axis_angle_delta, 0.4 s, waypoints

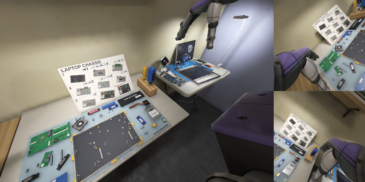R 359 -390 445, 0 0 -100, 100 0 0, 96, tips 15 -12 123, 21 106 124, 4 106 125, -13 107 122. L 438 321 211, 0 0 -100, -94 34 0, 96, tips 15 12 123, 21 -106 124, 4 -106 125, -13 -107 122. Base. Head -32 43. Camera 164 -43 533, 62 -38 -69, -53 -85 0

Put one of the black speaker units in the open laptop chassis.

right position: 5.9 0.9 -12.5; rotation: -0.19 0.06 0.98 8.5
left position: -0.6 1.4 -0.6; rotation: -0.23 0.65 -0.72 0.2
base: 0.0 0.0 0.0
